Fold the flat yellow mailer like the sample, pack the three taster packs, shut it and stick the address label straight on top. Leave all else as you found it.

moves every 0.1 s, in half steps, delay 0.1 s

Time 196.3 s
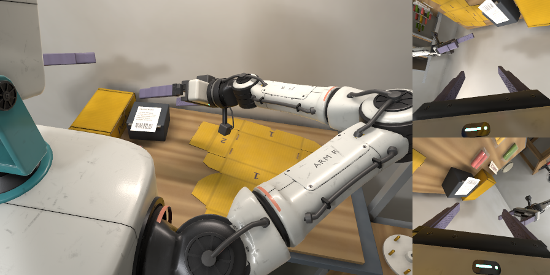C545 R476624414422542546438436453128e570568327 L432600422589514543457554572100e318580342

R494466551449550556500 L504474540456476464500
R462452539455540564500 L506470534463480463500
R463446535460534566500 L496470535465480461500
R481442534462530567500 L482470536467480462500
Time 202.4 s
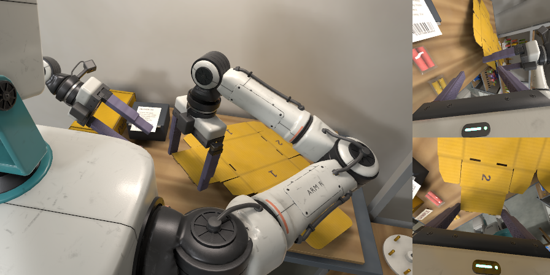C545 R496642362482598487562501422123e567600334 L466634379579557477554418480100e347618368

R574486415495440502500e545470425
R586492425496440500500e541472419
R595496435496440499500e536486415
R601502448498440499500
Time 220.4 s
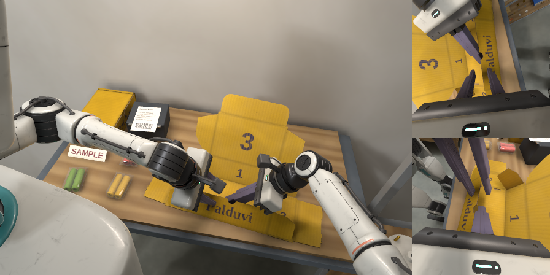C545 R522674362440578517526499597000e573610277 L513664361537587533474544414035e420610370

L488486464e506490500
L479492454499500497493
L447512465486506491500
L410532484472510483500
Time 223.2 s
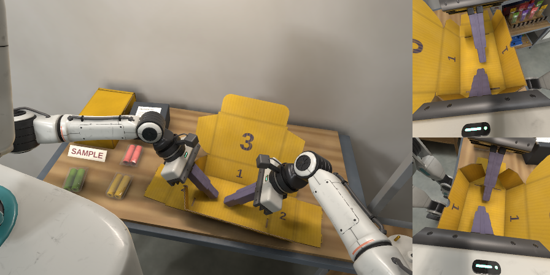C545 R522674362440578518526498597000e573609277 L514673366560578482471500404000e399621372

hold
R531482490499500491500
R562444483502502484500
R576420473508504484500
R578432452508504484500
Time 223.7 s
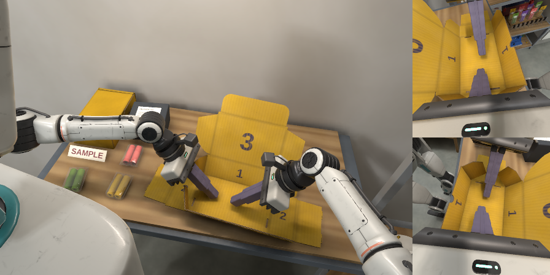C545 R529668360445582519526496596000e575606273 L514673366560578482471500404000e399621372

R578448435508504484500
R574464421507502486500
R567476412507502486500
R556490408507504486500
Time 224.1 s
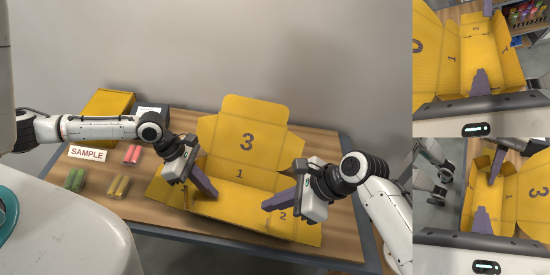C545 R545656345457586526528486595000e577596253 L514673366560578482471500404000e399621372

R530520407506504485500
R505552417506502483500
R495580468508502484500
R496590522507504486500
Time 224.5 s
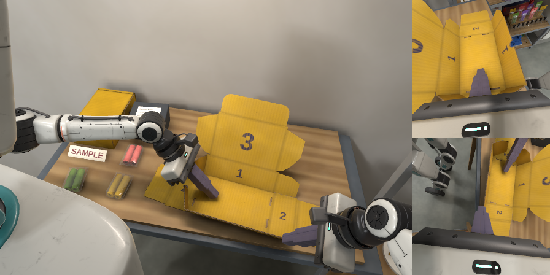C545 R553659325469589533528476593000e572586230 L514673366560578482471500404000e399621372

R513552550503502493500
R533502555
R527482553 L499524502
R511482551
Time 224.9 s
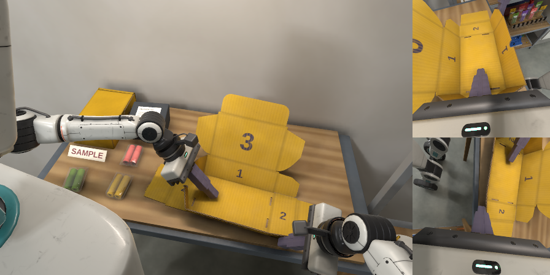C545 R555670333475590536528471592000e575590236 L514673366560578482471500404000e399621372

R490484550
R478486547e509510540
R469492538
R464496527
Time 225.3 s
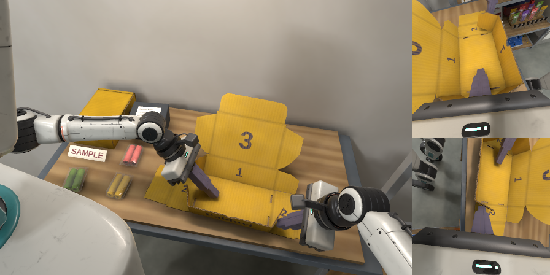C545 R554666343475590536528471592000e577594245 L515673367561578482472501404000e399621372

R460502515
R460504511
R475504504
R496498505
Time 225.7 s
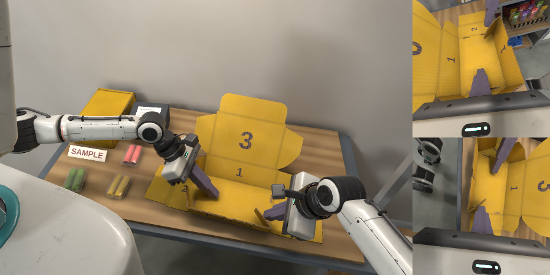C545 R545666347475590536528471592000e577596250 L515673367561577482471501404000e399621372

R522472527498500499500
R547446552496500499500
R573448555494500500500
R590466551494500500500
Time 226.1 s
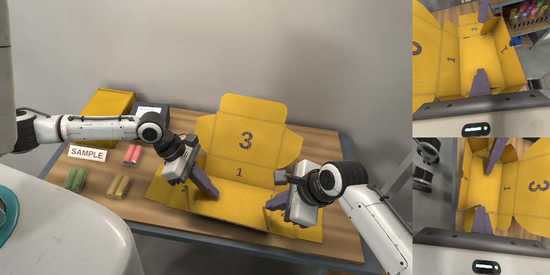C545 R549659353476591535528472592000e578596255 L515673367561577482472501404000e399621372

R595480555496502500500
R590490563496502499500
R570504582494500498500e483500598
R549518593
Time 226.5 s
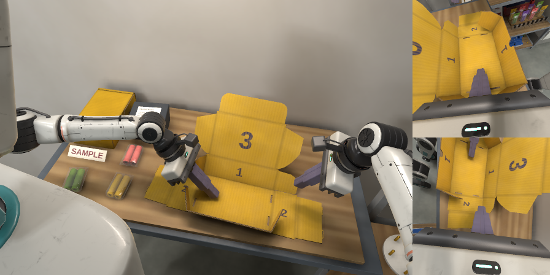C545 R569653365475592531528476593000e577598270 L515673367561577483472501404000e399621372

R518544577495502496500
R490572550495502496500
R467588515497502497500
R456584486497502497500
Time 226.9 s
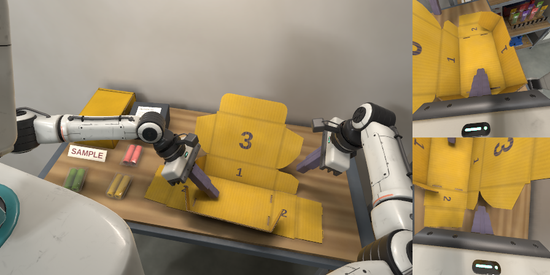C545 R573662381476593527528480594000e570600290 L515673367561577482471501404000e399621372

R475542452
R491510426
R495482438e523482438
R482478457
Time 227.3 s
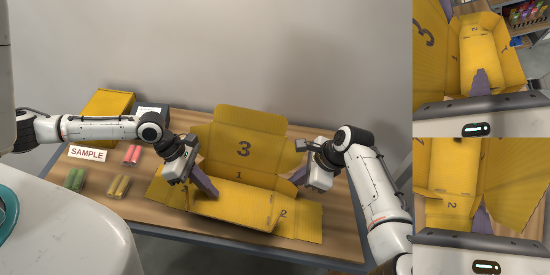C545 R567670373478594527529480594000e573604281 L514673367561577482471500404000e399621372

R466480470
R456482479
R452488493
R453494506
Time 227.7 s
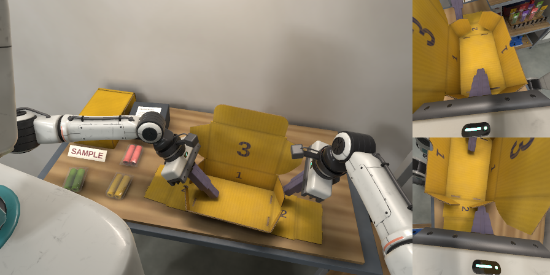C545 R561666365478594527529480594000e576601273 L514673367561578482471501404000e399621372

R456502516
R463506520
R479506516
R492498504 L496520500
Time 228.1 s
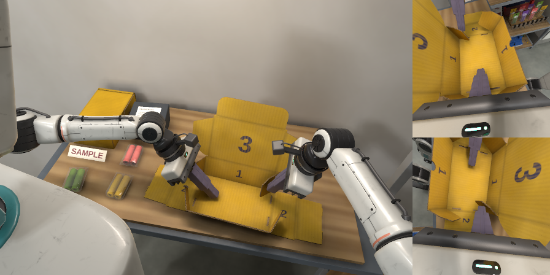C545 R551665368478594526529480594000e575601276 L514673367561578482471501404000e399621372

R486464491500500500500 L489500502
R472430477501500498540 L481474506499498504500
R458434457503500497540 L478450507494490504500
R448458438503500497540e511478448 L478440507489482507500
